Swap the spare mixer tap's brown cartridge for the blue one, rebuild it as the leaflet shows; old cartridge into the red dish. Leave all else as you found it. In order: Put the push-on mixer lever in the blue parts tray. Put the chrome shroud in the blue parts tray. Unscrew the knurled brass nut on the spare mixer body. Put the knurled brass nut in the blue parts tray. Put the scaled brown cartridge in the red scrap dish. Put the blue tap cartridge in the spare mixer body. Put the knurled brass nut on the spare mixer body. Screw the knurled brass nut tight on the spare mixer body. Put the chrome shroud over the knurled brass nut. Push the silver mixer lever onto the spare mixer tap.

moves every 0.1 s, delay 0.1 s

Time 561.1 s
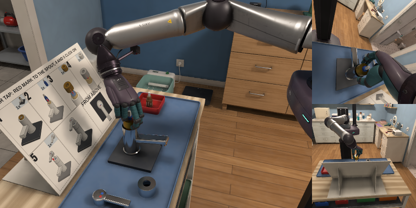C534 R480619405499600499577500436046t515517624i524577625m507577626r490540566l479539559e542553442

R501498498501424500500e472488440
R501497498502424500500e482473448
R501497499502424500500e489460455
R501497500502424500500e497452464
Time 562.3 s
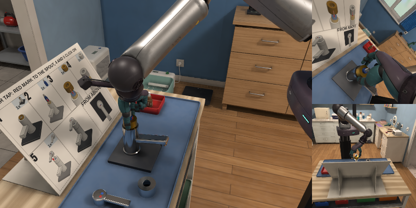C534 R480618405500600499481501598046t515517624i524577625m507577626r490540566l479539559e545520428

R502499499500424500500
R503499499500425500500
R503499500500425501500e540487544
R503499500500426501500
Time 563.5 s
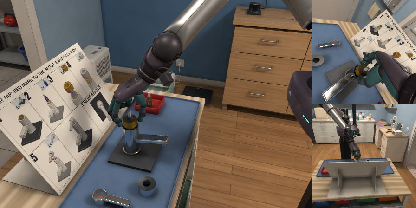C534 R481618405500600499403500477046t515517624i524577625m507577626r490540566l479539559e567513452

hold
R501499499t500505500i500495500m499494500
R501499499501501501500
Rt500505500i500495500
Rt500499500i500495500m500494500
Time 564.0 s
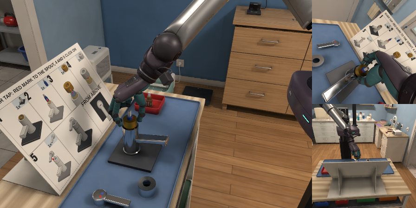C534 R481618405500600500403500478038t515519625i524573625m506572626r490540566l479539559e566512451

Ri500495500m500495500
R501500500500502500500i500499500m500497500
R502500500500512499500t501510498i499497499m500497498r500500499l500500499e497501499
R503500500500524499500t502519496i499494498m500494497r500500497l500500498
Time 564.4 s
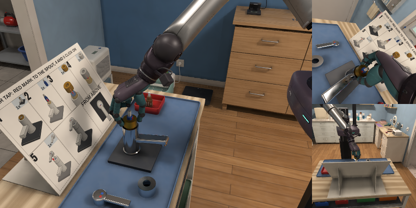C534 R480618405499600500402499479037t515518625i524570626m506569626r490540566l479539559e566512450

R502500499500541500500t502525494i498490497m500491496l501500497e486502488
R501499499500555501500t503522495i499489497m500489496r500500497
R500499499500566501500i499488497r500500497l501501497
R500499499500573501500r500500497e461510460
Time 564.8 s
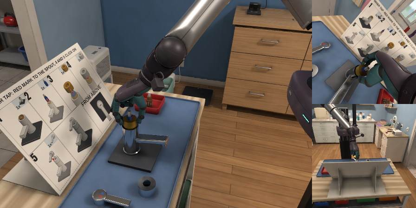C534 R481619405501600500402501522034t514522624i524571625m506570625r490540563l479539557e561512445

R500499499501576501500i498489498r500500497l500500498
R500499499501577500500r500500497l500500498
R501499499501577500500
R501499499501577500500t506522495i499491498r500501497l500501498e463533461
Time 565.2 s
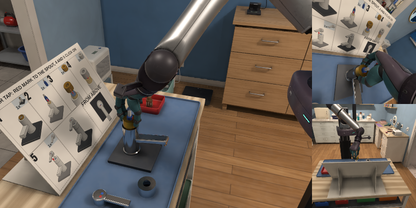C534 R481618405499600499448500585034t512521624i524569625m506569625r490540559l479540554e549517432

R501499499500577500500
R501499499500577499500
R501499499500576499500r499501499l500501499
R500499499499575499500
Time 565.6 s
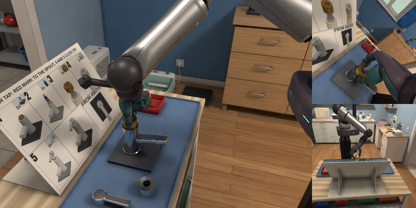C534 R481618405499600500527500596034t512521624i524569625m506569625r490541557l479541552e539529423

R500499499499569500500
R500499499499563500500t507522494i498489497r500502499
R500499500499555500500
R500499500499549500500
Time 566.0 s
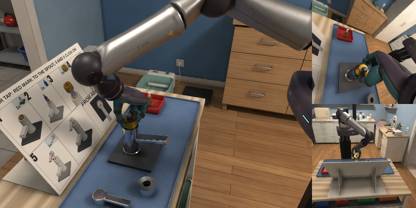C534 R481618404499600501585500553034t514522624i524571625m506570625r490542556l478541551e535539420

R500499500499544500500t505520495
R500499501499541500500
R500499501499537500500
R500499501499534500500
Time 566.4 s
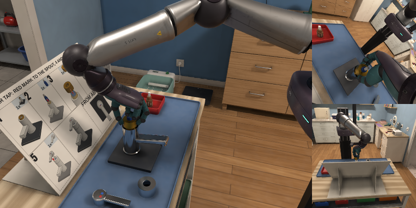C534 R481619404500600501600500508034t515522624i524571625m506570625r490543556l478541551e535544423

R500499501499530501500
R500499501499526501500e503508516
R500499501499519501500
R500499500
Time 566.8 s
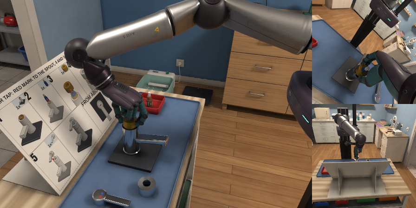C534 R481619405500600501597500477033t512522624i524571625m507571625r490543556l478541551e536546427

Rt509520495m499487496
hold
Rt511520495
hold
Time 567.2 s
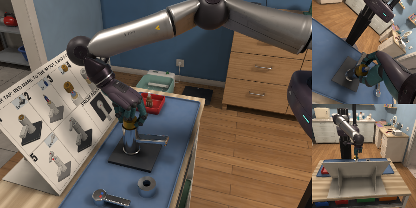C534 R481619405500600501596500471033t511523624i524570625m507571625r490543556l478541551e536546428

Rt511519496
Rt505509498i499495499m499494498
Rt499500500i500501500m500501500
Rt499498500i500502500m500503500
Rt500496500i500504500m500504500
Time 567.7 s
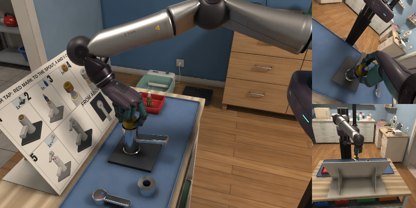C534 R481619404500600500596500471036t511521624i524572625m506572626r490543556l478541551e536546429

Rt502489500i500511500m500511500r500498502l500499502
R501500500500501500500t503488501i499514500m500512500r500497504l501497503
Ri499509500m500508500r500498506l501498505
Rt502496500
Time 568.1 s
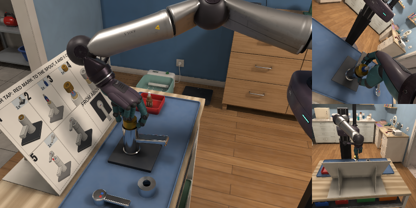C534 R480619404500600500596501470058t513511624i524584626m507583626r490541559l478539553e536546429

Rt502500500i500499500r500500503
Rr500500502l500500502
Rr500500502
Rr500500502l500500502
R502493500500498501500r500500502
R502484499501494501500r500500502l500500502
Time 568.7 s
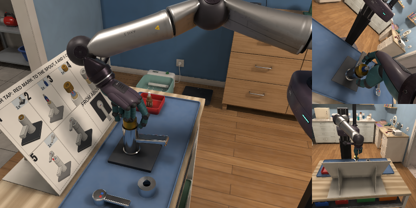C534 R480619404500600500595500470060t515509625i524584625m507584626r490540564l478539558e536546429

R503475495503489502500
R506472489505482502500
R509477482506478503500
R511487476506475503500
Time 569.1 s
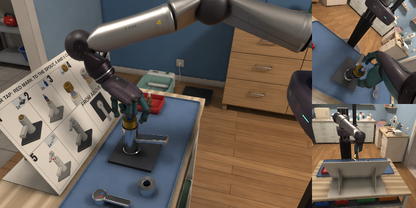C534 R481612403497600503598503482060t515509625i524584625m507584626r490541566l478539560e537540426

R511498474507475503500
R511507474507474503500
R511512475507474503500
R511514476506474504500
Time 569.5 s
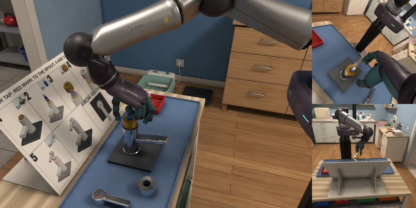C534 R484611395492599509599507510060t515509625i524584625m507584626r490541566l478539560e536535421

R511515477507474504500
R510516478507474504500
R510517480507474503500
R509517481507475503500
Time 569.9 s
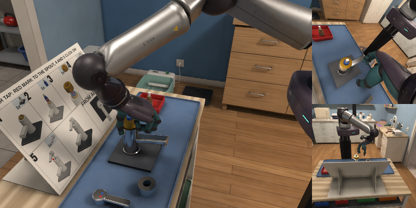C534 R487616388485598514592509538060t515509625i524584625m507584626r490541566l478539560e535533416

R509518481506475503500
R509518481506475504500
R510519481506474504500
R510520481506474504500
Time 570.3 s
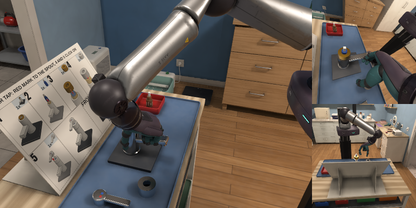C534 R489622382478596515578508562060t515509625i524584625m507584626r490541566l478539560e535532410

R510520481507474503500
R510521481507474503500
R510522480507474504500
R510524479506474504500
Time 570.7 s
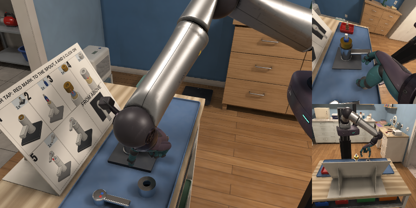C534 R491629376470594515557505582060t515509625i524584625m507584626r490541566l478539560e534533404

R510524480506476504500
R509523481505479503500
R507518486504484502500
R505511492
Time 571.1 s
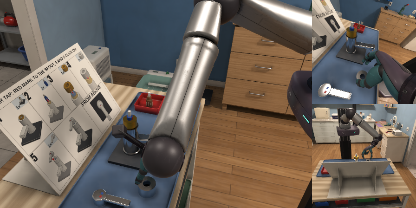C534 R493636369463592512535501594060t515509625i524584625m507584626r490541566l478539560e533535397

hold
hold
hold
R502500500i500499500m500498500
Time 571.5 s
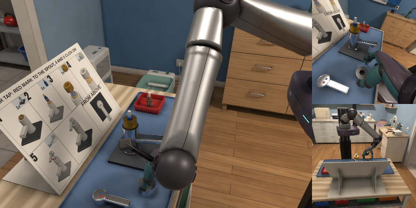C534 R494638368462592512529500596060t515509625i524584625m507584626r490541566l478539560e533535396

R502505500t500504500i500495500m500495500
R503512499500499500500m500495500
R503517499t500504500i500495500m500495500
R503518500t500504500i500495500m500494500
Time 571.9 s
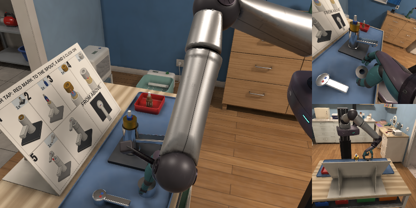C534 R494641367462592511529500596052t515513625i524580625m506579626r490541566l478539560e532537395

R502515501t500504500i500495500m500494500
R501511501t500504500i500495500m500494500
Rt500504500i500495500m500498500
Rt500503499i500498499m500498499
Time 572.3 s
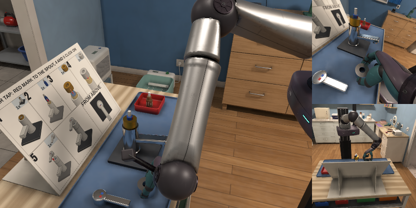C534 R495645367462592512528500596044t515515625i524575626m506575626r490541566l478539560e531540394

Rt501511498i499495499m500494498r500500498l501500498
Rt501519496i499491498m499490497r500500497
Rt501522496i499489498m499489497l501501497
R501498501i499488498m499488497r500500497l501501497
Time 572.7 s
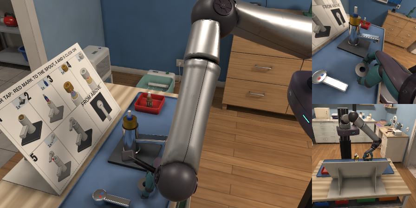C534 R495646367462592511528500596042t515517624i524574625m506574625r490541563l479539558e531540394

R501491501t502521496m500488497r500500497
R501480501l500500498
R500462503t502522496r500500497l500500498
R499447507e510466517
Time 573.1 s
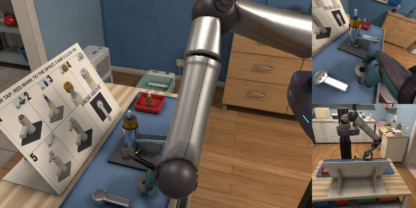C534 R495641367462592511528500596041t515517624i524574625m506573625r490540560l479540555e532537395

R497437514r500501497l500501498
R495434520
R492435528
R489439535r500501498l500501498
